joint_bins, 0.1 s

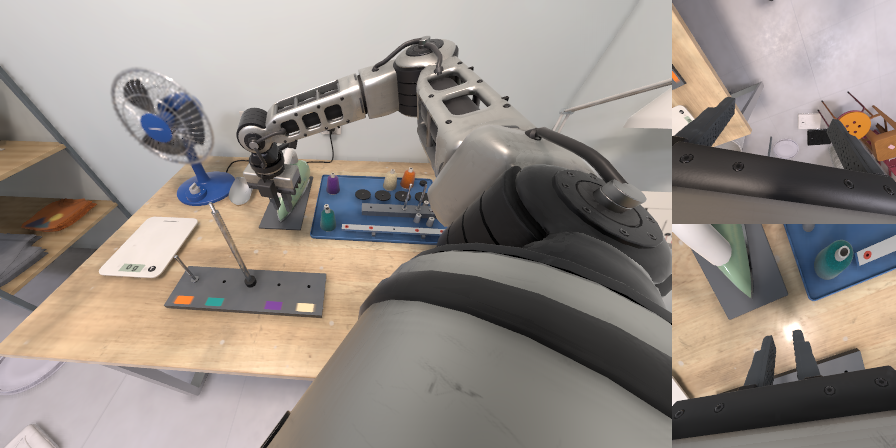R joints 104 54 -117 98 -94 75 108, 475 -320 146, 8 -15 -98, -90 -44 -1, 22. L joints -18 128 30 93 126 -94 20, 400 366 396, 0 0 -100, 0 100 0, 110. Torso joints 445. Base. Head -51 45. Camera 91 -63 520, 44 -55 -71, -78 -63 0

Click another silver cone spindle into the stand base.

131 143 127 135 124 130 124 50 128 128 128 128 128 128 128 255 128 128 128 128 128 128
